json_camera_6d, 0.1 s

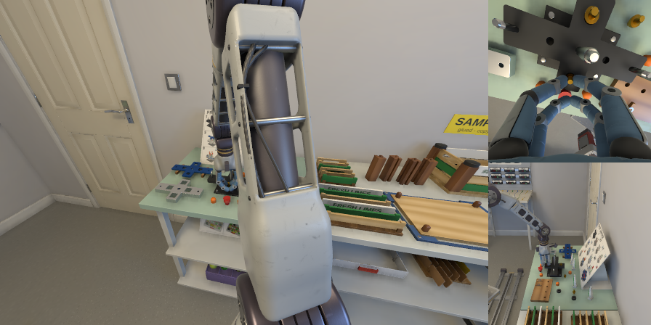R -64 92 708, 2 85 52, 99 -8 10, 5, tips 18 -9 147, 18 12 147, -18 6 145, -18 -5 146. Base. Head -52 31. Camera 511, 0 -86 -51
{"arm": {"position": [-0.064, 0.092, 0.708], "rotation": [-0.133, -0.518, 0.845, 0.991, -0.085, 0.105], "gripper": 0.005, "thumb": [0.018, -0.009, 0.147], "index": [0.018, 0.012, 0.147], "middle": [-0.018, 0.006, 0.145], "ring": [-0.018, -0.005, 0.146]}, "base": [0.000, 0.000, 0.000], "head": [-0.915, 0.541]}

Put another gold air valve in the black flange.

{"arm": {"position": [-0.064, 0.095, 0.710], "rotation": [-0.133, -0.518, 0.845, 0.991, -0.085, 0.105], "gripper": 0.002, "thumb": [0.018, -0.009, 0.147], "index": [0.018, 0.012, 0.147], "middle": [-0.018, 0.006, 0.145], "ring": [-0.018, -0.005, 0.146]}, "base": [0.000, 0.000, 0.001], "head": [-0.915, 0.541]}
